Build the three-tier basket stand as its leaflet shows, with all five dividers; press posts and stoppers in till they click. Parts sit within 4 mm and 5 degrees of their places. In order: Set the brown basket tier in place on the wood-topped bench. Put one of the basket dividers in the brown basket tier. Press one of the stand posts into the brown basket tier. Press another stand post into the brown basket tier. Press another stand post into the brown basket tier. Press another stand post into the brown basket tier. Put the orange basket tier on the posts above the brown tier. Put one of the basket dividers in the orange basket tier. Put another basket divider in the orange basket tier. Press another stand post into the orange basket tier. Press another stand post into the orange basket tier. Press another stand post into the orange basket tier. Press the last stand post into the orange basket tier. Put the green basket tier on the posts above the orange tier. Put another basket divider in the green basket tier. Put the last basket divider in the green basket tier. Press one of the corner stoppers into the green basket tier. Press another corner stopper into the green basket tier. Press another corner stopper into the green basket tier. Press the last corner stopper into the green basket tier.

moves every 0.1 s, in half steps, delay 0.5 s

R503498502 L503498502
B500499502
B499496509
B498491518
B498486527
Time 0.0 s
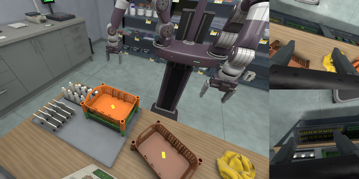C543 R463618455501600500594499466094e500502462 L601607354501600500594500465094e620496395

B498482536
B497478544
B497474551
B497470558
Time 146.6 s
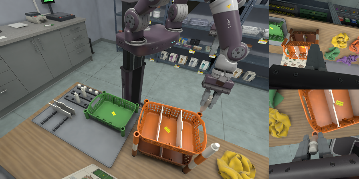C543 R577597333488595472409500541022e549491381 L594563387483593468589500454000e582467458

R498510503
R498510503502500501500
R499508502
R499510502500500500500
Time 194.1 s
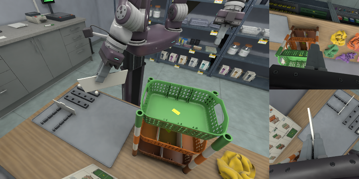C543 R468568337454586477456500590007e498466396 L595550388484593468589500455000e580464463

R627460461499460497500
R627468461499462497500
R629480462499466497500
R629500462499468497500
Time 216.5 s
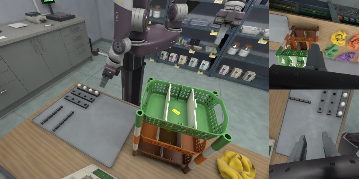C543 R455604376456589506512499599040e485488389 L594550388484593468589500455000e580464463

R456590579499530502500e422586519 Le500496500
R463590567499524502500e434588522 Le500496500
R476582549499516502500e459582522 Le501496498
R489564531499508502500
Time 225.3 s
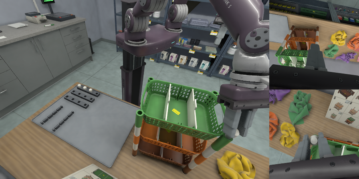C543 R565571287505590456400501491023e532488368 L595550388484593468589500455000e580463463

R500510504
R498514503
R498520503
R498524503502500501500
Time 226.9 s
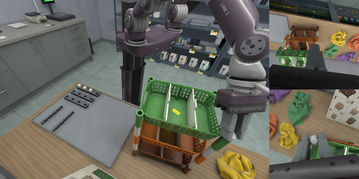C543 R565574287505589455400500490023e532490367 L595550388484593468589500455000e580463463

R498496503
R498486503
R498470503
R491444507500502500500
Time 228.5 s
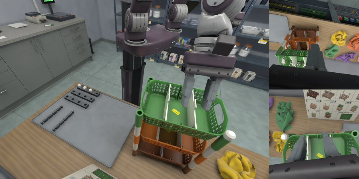C543 R533557300492590457402501521041e517471381 L594550388484593468589500455000e580463463

R394546577503550499500
R397548581503550499500
R399550585502552501500
R403552587502552501500
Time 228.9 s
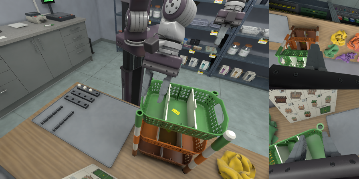C543 R508565313479591464415501552041e509467386 L595550388484593468589501455000e580463463

R406554589503552499500
R411554592503550499500
R416552592502550501500
R417554595502550501500
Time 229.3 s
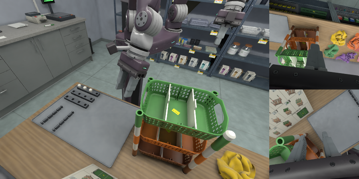C543 R486575329468592475439501579041e502468387 L595550387484593468589501455000e580463463

R420556597500548500500
R424558597500546500500
R427560601500544500500
R431562601500542500500
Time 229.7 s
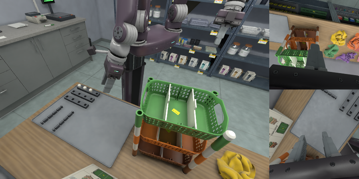C543 R466587348463592490473500596041e493472386 L594550388484593468589500455000e580463463

R434562600500542500500
R439564601502540501500
R441568600502536501500
R445570598499532502500
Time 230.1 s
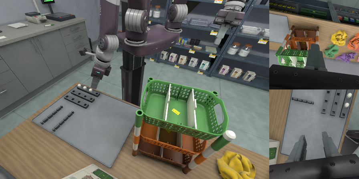C543 R448599367463593504509499600041e482481387 L594550388484593468589500455000e580463463

R450574596499530502500
R455582592501526503500
R460588583501522503500
R472586563499516502500
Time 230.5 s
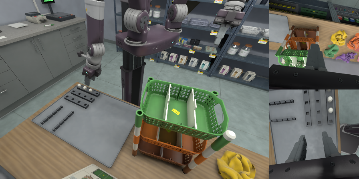C543 R434614389467593515538499592041e468493393 L594550388484593468589500455000e580463463

R483576541499510502500
R494556522501506503500
R499534509
R503516502
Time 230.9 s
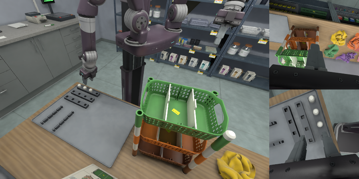C543 R423631409471593522558499581041e455510403 L594550388484593468589500455000e580463463

hold
hold
hold
L502500501
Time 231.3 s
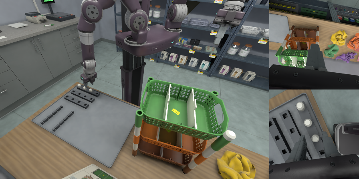C543 R418647418473593524565499576041e450526409 L594550388484593468589500455000e580463463

hold
hold
R503498499
hold
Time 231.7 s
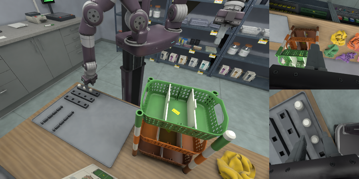C543 R418650419473593524565500576041e450528409 L594550388484593468589500455000e580463463

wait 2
R502508501
R503518499
R504528498
R504538498
R504532498498500499500
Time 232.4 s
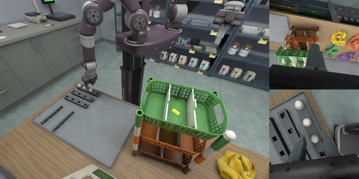C543 R418650418473593524565500576041e450528409 L594550388484593468589500455000e580463463

R503520499
R502508501
hold
hold
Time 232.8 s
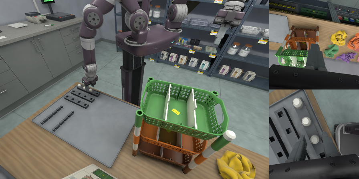C543 R419654418473593524565499576041e449532408 L594550388484593468589500455000e580463463

hold
R502500501500500500460
hold
R500498500
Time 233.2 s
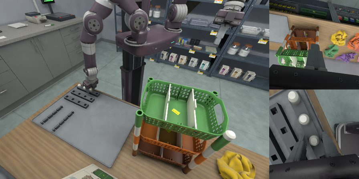C543 R419659418473593524565499576041e449537408 L594550388484593468589500455000e580463463

hold
hold
hold
R502484501
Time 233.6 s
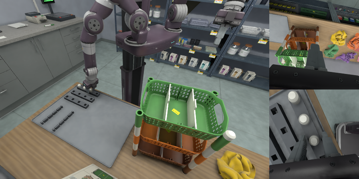C543 R419659418473593524565499576026e449538408 L594550388484593468589500455000e580463463

R502468501
R504442498500498500500e499444497 Le500502500
R508420491500496500500e503422490 Le500504500
R517402468500492500500
R528396445501488498500
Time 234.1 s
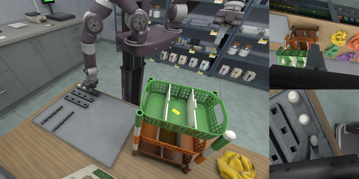C543 R419659418473593524565499576023e449537408 L594550388484593468589500455000e580463463

R539398426501480498500
R547408416501476498500
R553416413501472498500
R558420409499470497500
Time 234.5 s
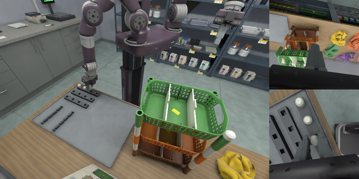C543 R419647416472593523564500577023e450526408 L594550388484593468589500455000e580464463

R561424408499466497500
R564428410499462497500
R572430410499460497500
R575432412499456497500
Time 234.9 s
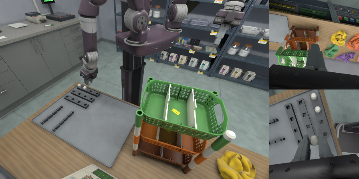C543 R427626401469593519553500585023e459505399 L594550388484593468589500455000e580464463

R581432413501452498500
R586432416501452498500
R590436421499450497500
R593436425499448497500
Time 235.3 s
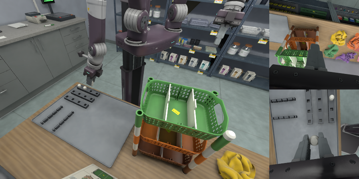C543 R441607379465593510526500597023e476485389 L594550388484593468589500455000e580464463

R599436430499446497500
R605436436499444497500
R609438441499442497500
R612440447499442497500
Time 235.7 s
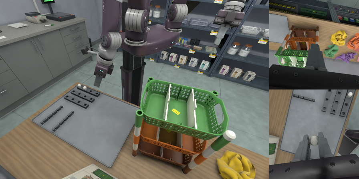C543 R456594362463593499496499600023e487475387 L594550388484593468589500455000e580464463

R615442454499444497500
R621440460501442498500
R623442468501444498500
R626444474499444497500
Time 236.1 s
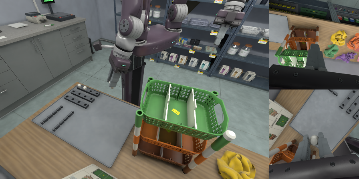C543 R477580346467593485457499590023e498466391 L595550387484593468589500455000e580464463

R627448482499448497500
R630450488501448498500
R633456495502450497500
R634464500500454496500
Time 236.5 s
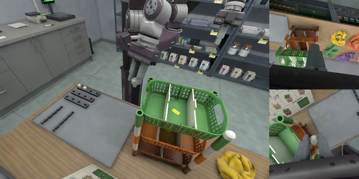C543 R501567335476593473424499565023e506462397 L595550388484593468589500455000e580464463

R638474507499456497500
R636486513501458498500
R632510520501462498500
R621534523499468497500
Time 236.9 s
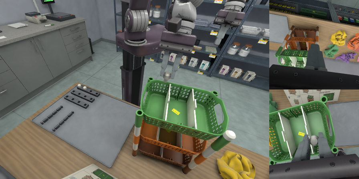C543 R529556330488593466405499530023e511460400 L595550388484593468589500455000e580464463

R591556519499478497500
R553568513500486496500
R524558507
R507538504
